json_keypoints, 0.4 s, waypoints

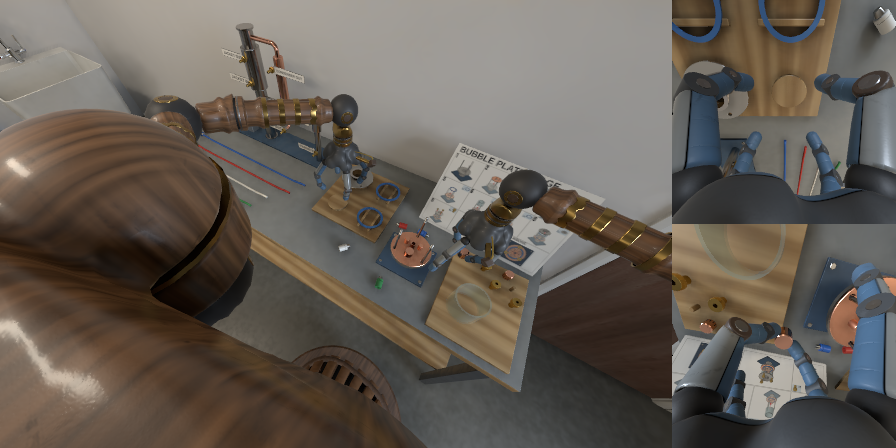R 615 -49 945, 1 0 -100, 47 88 0, 21, tips 0 -20 178, 118 0 176, 0 21 178, -118 0 176. L 618 424 948, 0 0 -100, -65 -76 0, 117, tips 0 68 179, 68 0 179, 0 -68 179, -68 0 179. Camera 94 45 1611, 45 35 -82, 61 -79 0
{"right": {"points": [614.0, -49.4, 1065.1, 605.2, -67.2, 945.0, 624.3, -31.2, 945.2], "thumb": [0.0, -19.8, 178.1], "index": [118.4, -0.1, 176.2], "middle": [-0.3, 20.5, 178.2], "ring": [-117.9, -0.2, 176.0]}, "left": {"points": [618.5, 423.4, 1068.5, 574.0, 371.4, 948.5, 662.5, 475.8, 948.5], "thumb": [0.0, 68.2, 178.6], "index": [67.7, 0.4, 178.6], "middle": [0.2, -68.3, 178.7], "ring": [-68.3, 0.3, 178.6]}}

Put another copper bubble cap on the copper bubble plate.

{"right": {"points": [590.9, 25.4, 1146.0, 584.5, 13.8, 1026.0, 597.0, 36.7, 1026.0], "thumb": [0.0, -10.6, 173.1], "index": [117.6, -0.1, 176.6], "middle": [-0.2, 8.4, 171.6], "ring": [-115.1, -0.2, 177.0]}, "left": {"points": [618.7, 424.0, 1067.9, 574.2, 371.9, 947.9, 662.9, 476.4, 947.9], "thumb": [0.0, 67.8, 179.1], "index": [68.1, 0.3, 178.6], "middle": [0.2, -68.6, 178.7], "ring": [-68.7, 0.3, 178.6]}}
